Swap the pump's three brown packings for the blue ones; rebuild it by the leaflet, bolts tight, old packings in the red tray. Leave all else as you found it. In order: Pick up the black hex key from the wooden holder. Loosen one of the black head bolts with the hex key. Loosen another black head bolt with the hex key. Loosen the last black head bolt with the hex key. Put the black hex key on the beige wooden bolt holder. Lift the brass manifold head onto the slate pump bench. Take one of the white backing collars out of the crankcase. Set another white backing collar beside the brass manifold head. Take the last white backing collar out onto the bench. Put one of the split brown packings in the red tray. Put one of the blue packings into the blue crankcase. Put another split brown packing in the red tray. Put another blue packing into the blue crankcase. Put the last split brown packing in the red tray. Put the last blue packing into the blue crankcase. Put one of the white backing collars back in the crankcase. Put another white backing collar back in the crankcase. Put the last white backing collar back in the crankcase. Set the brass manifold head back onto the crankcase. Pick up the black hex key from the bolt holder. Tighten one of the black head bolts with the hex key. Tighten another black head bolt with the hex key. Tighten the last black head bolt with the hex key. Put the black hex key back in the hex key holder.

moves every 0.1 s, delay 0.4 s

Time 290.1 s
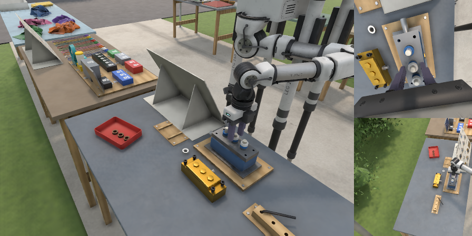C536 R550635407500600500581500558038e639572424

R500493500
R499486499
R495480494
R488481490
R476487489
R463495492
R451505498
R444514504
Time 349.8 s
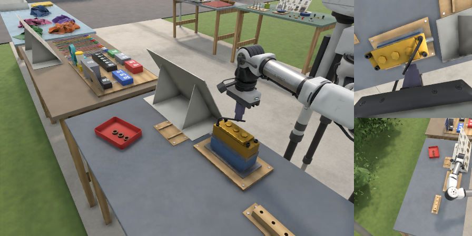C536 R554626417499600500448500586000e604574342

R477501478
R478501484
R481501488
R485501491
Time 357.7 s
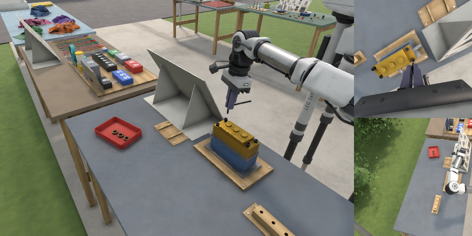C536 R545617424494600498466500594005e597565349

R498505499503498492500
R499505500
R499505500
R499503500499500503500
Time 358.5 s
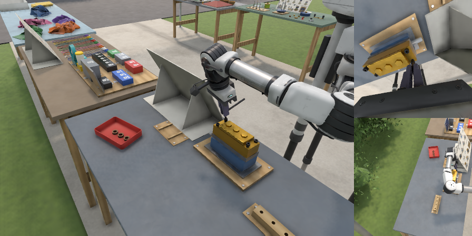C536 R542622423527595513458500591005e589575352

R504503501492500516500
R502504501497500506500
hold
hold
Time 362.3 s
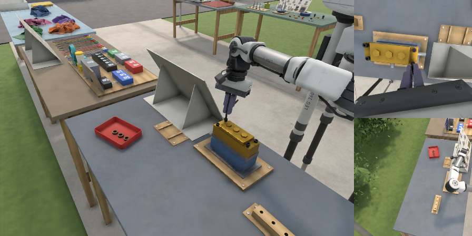C536 R544622424490599488418498558005e594562352

R501494501500505500500
R501491501500514500500
R501490500500523500500
R502491500500528500500
R502491500500528500500
R502493500500522500500e502511494
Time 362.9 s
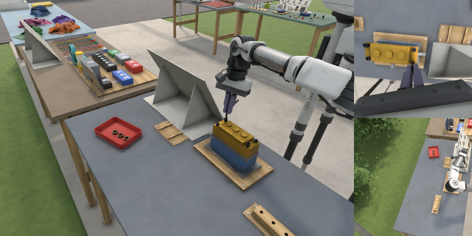C536 R544621424489599488420498560005e595562353

R501495500500516500500
hold
R500499500500503500500
hold
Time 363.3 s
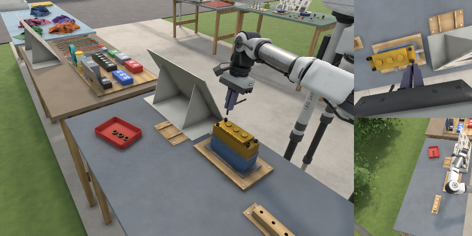C536 R545617424486599493445498584005e597564350

hold
hold
R498503500503500494500
R497506499506500488500
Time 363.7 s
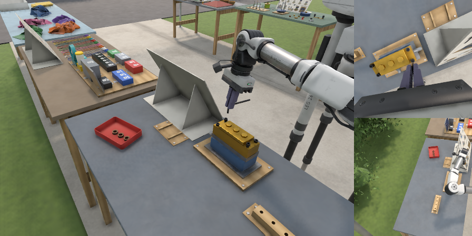C536 R545616424485599495458498591005e597567349

R495511498509500481500
R494512497511500477500
R494510498510500479500
R496508498507500485500
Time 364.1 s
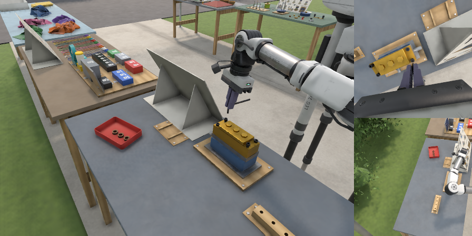C536 R545616424490599498458498591005e597567349

R498506499503500492500
R500505500
R499503500500500501500
R499503499498500504500
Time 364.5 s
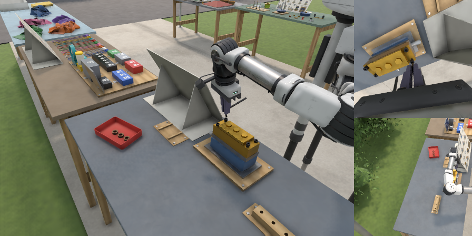C536 R543621423518598511458497591005e591576350

R501503500494500512500
R503502502490500521500
R505502503488499527500e517481493
R505503503489499526500
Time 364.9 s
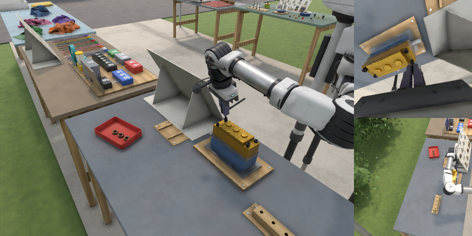C536 R542622423522597513458497591005e590578350

R504503502493500516500
hold
R501504501500500500500
hold
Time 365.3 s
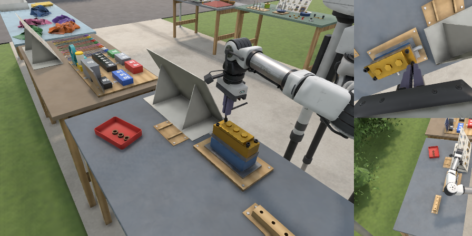C536 R544622424492600499458498591005e594572348

hold
R501499501501499499500
R501493501501497499500
R501488501501489500500
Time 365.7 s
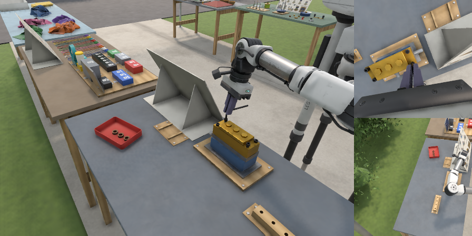C536 R544622424482598494458498591005e597569348

R501486501500483500500
R501488502500482500500
R501491502500487500500
R501495501500493500500
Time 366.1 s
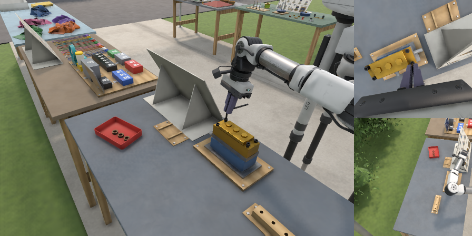C536 R545620424483598495455497589005e597568348

hold
R500500500500499500500
hold
hold
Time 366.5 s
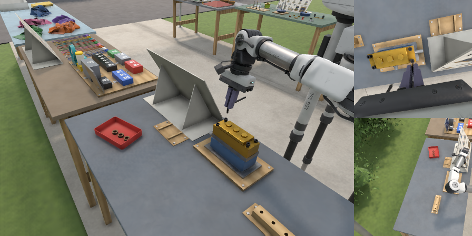C536 R545616425485598491437497578005e597563351

R499503499504500495500
R497507497508500490500
R495511495513500484500
R495512495516500481500
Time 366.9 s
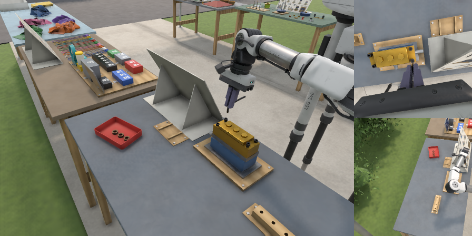C536 R545616425485598491436497577005e596562351

R495511496515500482500
R496508498511500487500
R498506499
R500505500
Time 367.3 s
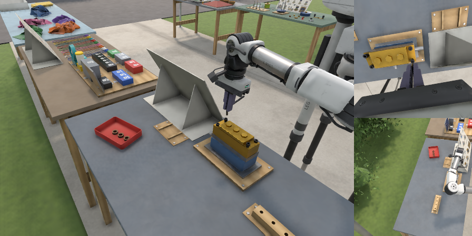C536 R544619424501600504436497577005e596568349

R500504499
R499502499498500502500
R500502500492500510500e503490501
R502502502485500518500
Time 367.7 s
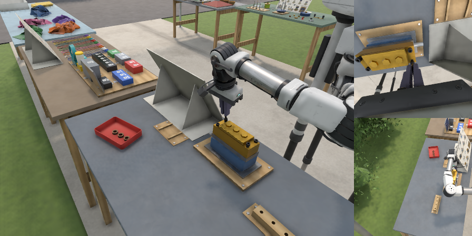C536 R542622423516597517435497576005e594577347

R504502503481500523500
R504503504481500522500
R503504503488500514500
R501504501495500505500
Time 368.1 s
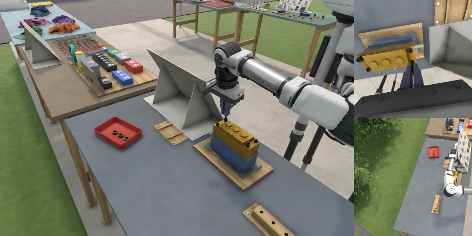C536 R543622423508599510436497576006e594576347

hold
hold
hold
R501499500501501500500
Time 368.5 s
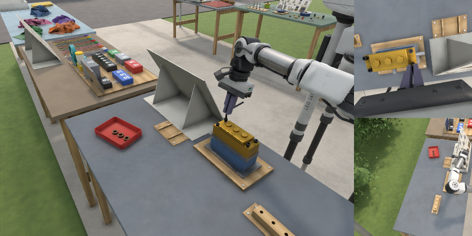C536 R544622424483598489436497577005e596564351

R501495500501505500500
R501491500500514500500
R501490500500522500500
R502490500500528500500e505514491
R502492500500528500500
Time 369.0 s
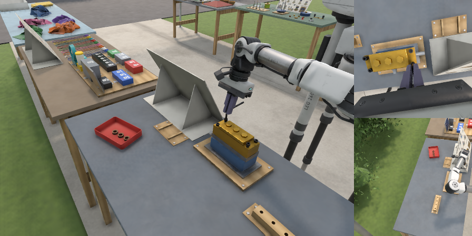C536 R544622424483598490437497578005e596563351

R501493500500523500500
R501495500500516500500
R501498500500508500500
hold
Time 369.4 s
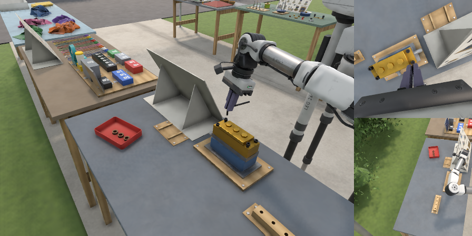C536 R545618424480598495465497593005e598566348

hold
hold
hold
R498502500501500494500
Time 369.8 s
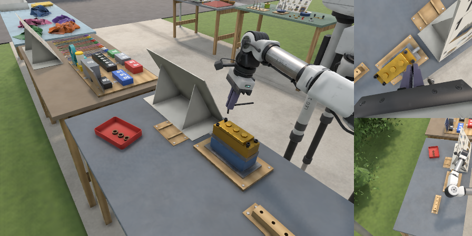C536 R545616424480598499483497599005e600570346

R496506500502499487500
R494510499503498480500
R494512499504498476500
R494510499503499479500
R495507499502499485500
R498505499501499492500
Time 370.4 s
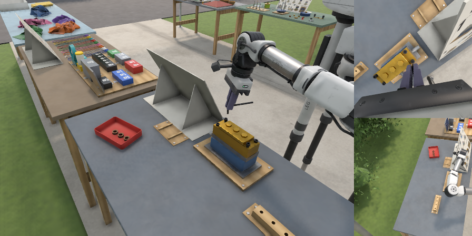C536 R545617424488599501482497598005e597571347

R500505500
R499504500500500501500
R499502500499500504500
R501501500497500513500
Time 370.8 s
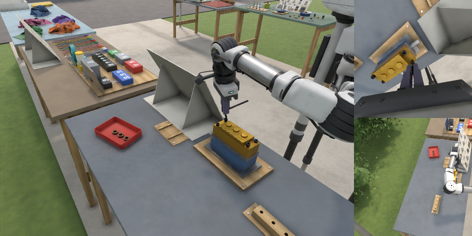C536 R542621424516599505480498598005e589575351

R503501501496500523500
R505501501495500529500e525490486
R505502501495500527500
R504501501496500517500
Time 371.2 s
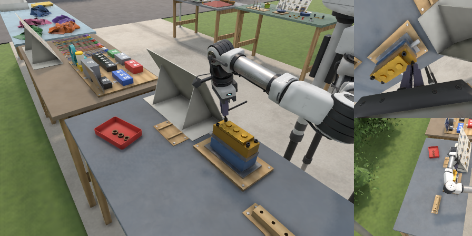C536 R542622423517598505479498598005e589575351

hold
R500500500
hold
hold
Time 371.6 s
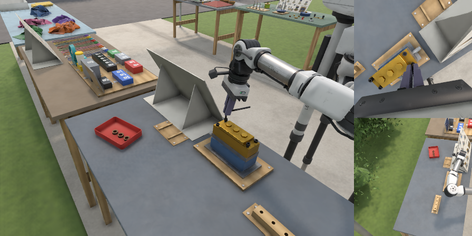C536 R544623424481598498480498598005e598571346

R500500500500500500511
hold
hold
hold
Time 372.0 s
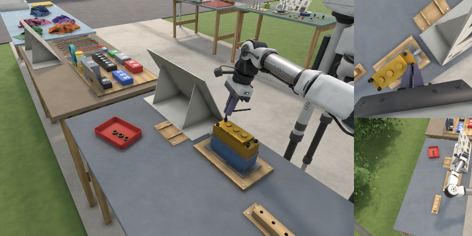C536 R544623424476597497480499598005e599570346

R499500500501500499500
R494501499504500496500
R488501497508500492484
R484502498511501490500
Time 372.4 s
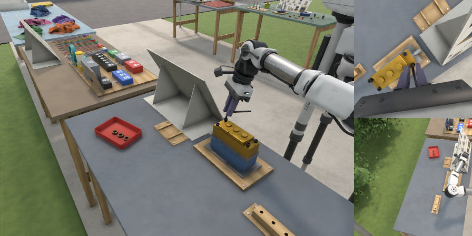C536 R544623424476597497480499598016e599570346

R483503501513502491500
R488503510514502498500
R495501519513500505500
R509499522508500506500
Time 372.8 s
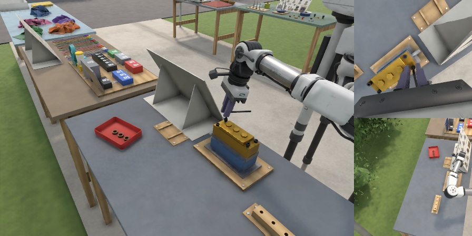C536 R541623423483599504480493598016e599573345

R521499520503499502500
R529500509498496498500
R531500496495493494500
R527500481493492492500
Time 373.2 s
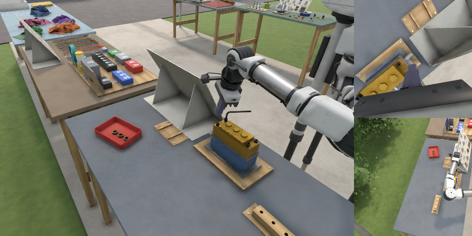C536 R537624428485596522481476595000e598582344

R520500473492491492500
R508500470493490493500e513491495
R497500472495491494500e508496497
R487501476498491496500e504500498
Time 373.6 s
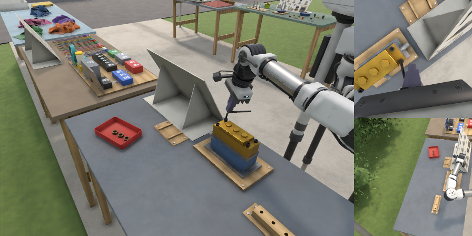C536 R549624430487598517475480595000e600579343

R479501479500491499500e503502498
R463501485503490502500
R449501495507491504500
R450502518509494506500
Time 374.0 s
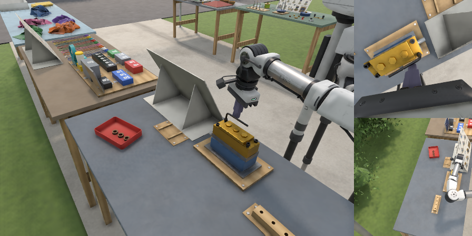C536 R551624419495600508461490592000e605576341

R464501537509498507500
R491500541507500506500
R514498533505500504500
R530498521503500503500
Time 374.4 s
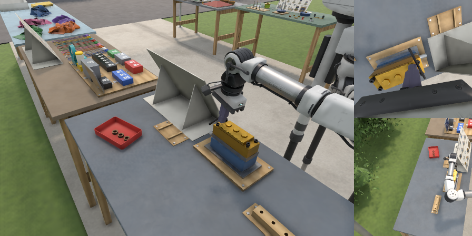C536 R535624414491599514450483585000e604578341

R535499511e513502492
R538500504498500498500
R538500499495500495500
R532500485491501493500
